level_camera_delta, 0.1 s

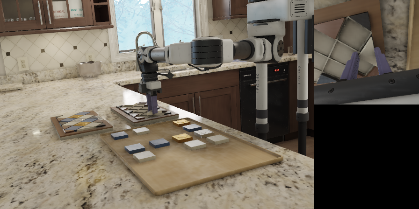R -44 304 1333, 0 100 0, 41 0 -91, 34. Base. Camera 348, -2 21 98, 100 9 0

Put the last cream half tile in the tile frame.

R500502499500500500494
